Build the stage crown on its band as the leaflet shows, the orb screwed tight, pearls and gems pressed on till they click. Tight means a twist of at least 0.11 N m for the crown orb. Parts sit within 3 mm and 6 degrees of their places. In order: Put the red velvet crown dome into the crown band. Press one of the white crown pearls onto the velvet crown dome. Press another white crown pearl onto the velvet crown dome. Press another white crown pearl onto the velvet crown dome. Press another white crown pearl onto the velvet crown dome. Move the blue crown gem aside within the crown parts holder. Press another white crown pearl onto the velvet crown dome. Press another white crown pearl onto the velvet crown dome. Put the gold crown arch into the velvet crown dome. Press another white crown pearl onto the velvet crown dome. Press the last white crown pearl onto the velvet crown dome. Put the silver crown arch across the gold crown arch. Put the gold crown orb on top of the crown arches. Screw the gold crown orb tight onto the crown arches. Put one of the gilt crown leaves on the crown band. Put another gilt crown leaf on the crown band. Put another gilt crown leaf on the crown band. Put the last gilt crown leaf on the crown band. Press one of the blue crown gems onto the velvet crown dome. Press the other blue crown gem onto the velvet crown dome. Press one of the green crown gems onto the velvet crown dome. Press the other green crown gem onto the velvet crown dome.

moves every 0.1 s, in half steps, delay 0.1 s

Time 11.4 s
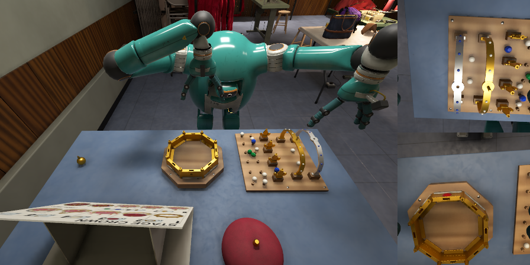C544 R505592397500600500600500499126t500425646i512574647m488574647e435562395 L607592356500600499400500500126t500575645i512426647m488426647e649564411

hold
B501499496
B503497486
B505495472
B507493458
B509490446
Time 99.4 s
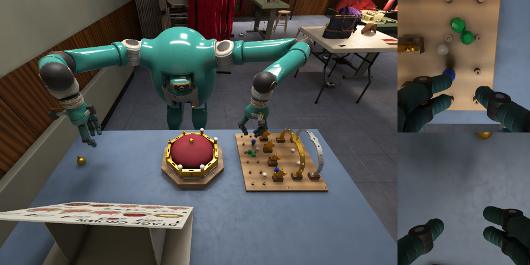C544 R408612363500600500472500596040t500471646i512528647m488528647e366570422 L557633388500600500400500503023t500521645i512480646m488480647e606568445

L511514499
L503506501500498500500
hold
L500500500
hold
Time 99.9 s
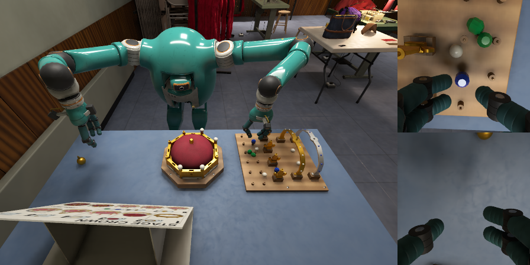C544 R408612363500600500472500596040t500471646i512528647m488528647e366570422 L560636388499600500400499500023t500521645i512480646m488480647e606567447

L500506500
L498518501499502498500
L498528501
L498532501
L500530500
L500524500
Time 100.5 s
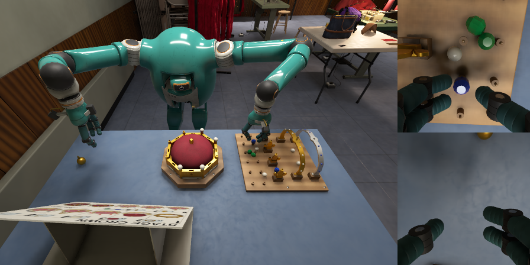C544 R408612363500600500472500596040t500471646i512528647m488528647e366570422 L560642388500600500400500501023t500521645i512480646m488480647e606569446

L500516500
L500506500
hold
Lt500497500i500504500m500504500
Lt500496500i500505500m500505500
Lm500505500
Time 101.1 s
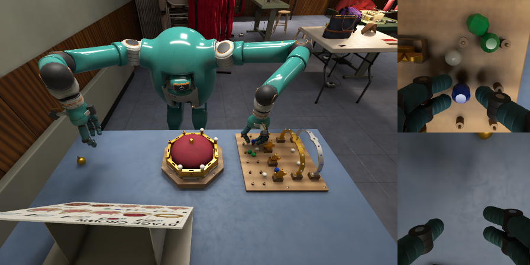C544 R408612363500600500472500596040t500471646i512528647m488528647e366570422 L560645388500600500400500501023t500520645i512480646m488480647e606570445

Lt500496500i500505500m500505500
Lt500496500i500505500m500505500
Li500505500m500505500
Lt500501500i500501500m500501500
Lt500496498i500503498m500504498
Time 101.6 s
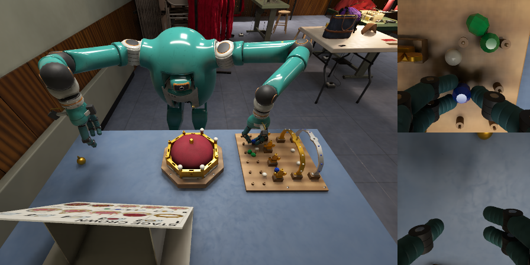C544 R408612363500600500472500596040t500471646i512528647m488528647e366570422 L560645388500600500400500501012t500515645i512487647m488486647e606570445

Lt500492497i500506497m500506497
Lt500489496i500508497m500508497
Lm500507497
Lm500508497
hold
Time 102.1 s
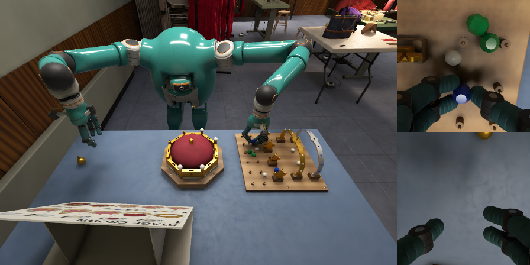C544 R408612363500600500472500596040t500471646i512528647m488528647e366570422 L560645388500600500400500501009t500514645i512488646m488487646e606570445

hold
L500486500
L499474503500496500500
L492474511499484498500
L484480518501470497500
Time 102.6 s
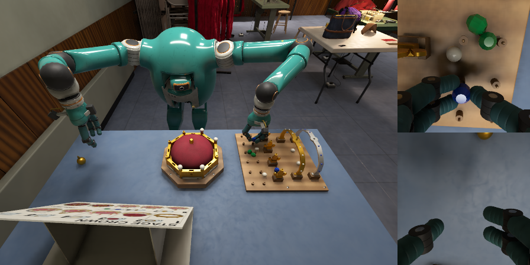C544 R408612363500600500472500596040t500471646i512528647m488528647e366570422 L559642389500600500400500498009t500514645i512488646m488487646e606569446

L477484526502454499500
L471488533500444500500
L472492535500444500500
L472496531500448500500
L478500524500456500500
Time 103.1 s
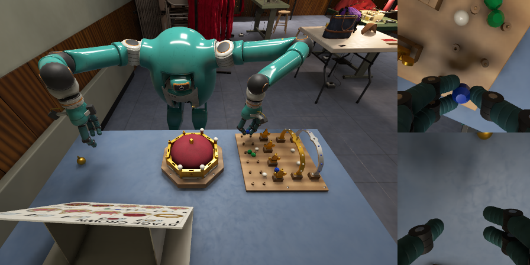C544 R408612363500600500472500596040t500471646i512528647m488528647e366570422 L553638397501600500411501455009t500514645i512488646m488487646e607568447

L484504518500468500500
L490508511501480502500
L496512506501490502500
hold
hold
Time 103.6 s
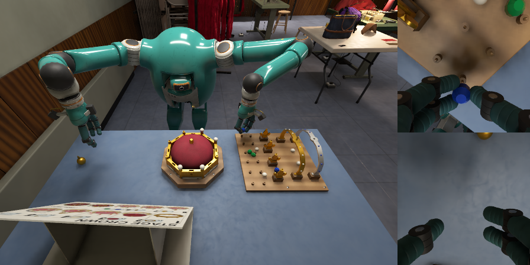C544 R408612363500600500472500596040t500471646i512528647m488528647e366570422 L550640400500600501423500436009t500514645i512488646m488487646e607568447

hold
L500502500
L497508499
L497512499
L500512500
L500510500
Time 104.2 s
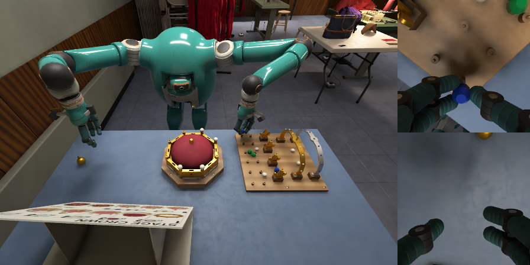C544 R408612363500600500472500596040t500471646i512528647m488528647e366570422 L549642400500600501423500436009t500514645i512488646m488487646e607569446

L498510501
L500510500
L500508500
L500508500
L500508500499500498500
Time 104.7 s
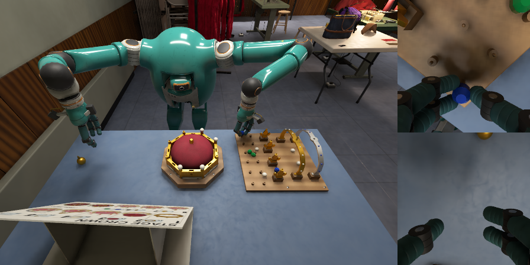C544 R408612363500600500472500596040t500471646i512528647m488528647e366570422 L549644400500600501423500436009t500514645i512488646m488487646e607570446

L500506500
hold
hold
Lt500493498i500505498m500506498
Lt500498499i500502499m500502499
Lt500501500i500499500m500499500
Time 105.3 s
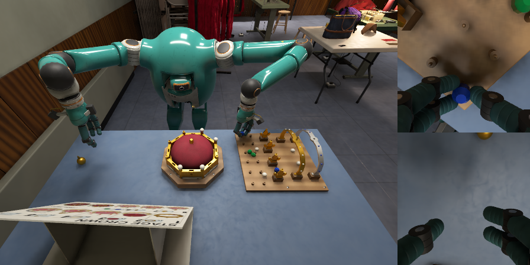C544 R408612363500600500472500596040t500471646i512528647m488528647e366570422 L549645400501600500423501436009t500514645i512488646m488487646e607570446

Lt500502500i500498500m500498500
L500502500t500503500i500497500m500497500
Lt500504500i500496500m500496500
Lt500503500
Lt500501500i500497500m500497500
